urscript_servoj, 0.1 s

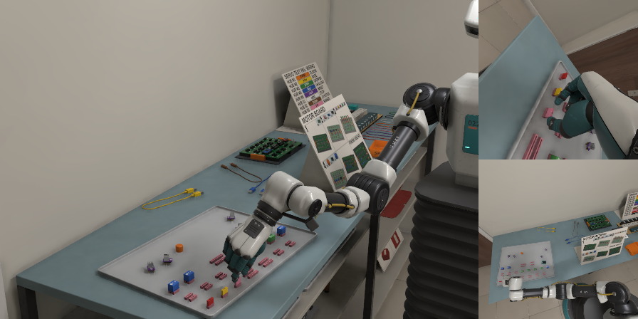R joints 53 6 61 -8 -70 -13, 693 -346 41, 2 -34 -94, 100 6 0, 13, tips 15 27 125, 15 66 126, 7 43 74, -10 40 66, -22 39 59. Torso joints 280. Base. Camera 1655 380 722, -76 -57 -31, -60 80 0
servoj([0.9186, 0.1126, 1.0725, -0.1348, -1.2154, -0.2336])
rq_move(221)
set_thumb([0.015, 0.027, 0.125])
set_index([0.015, 0.066, 0.126])
set_middle([0.007, 0.043, 0.074])
set_ring([-0.010, 0.040, 0.066])
set_little([-0.022, 0.039, 0.059])
set_torso([0.280])
set_base([0.000, 0.000, 0.0000])

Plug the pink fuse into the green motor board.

servoj([0.9085, 0.1196, 1.0522, -0.1288, -1.1836, -0.2315])
rq_move(220)
set_thumb([0.015, 0.028, 0.124])
set_index([0.015, 0.067, 0.126])
set_middle([0.007, 0.043, 0.073])
set_little([-0.021, 0.039, 0.059])
set_base([0.000, 0.000, 0.0002])
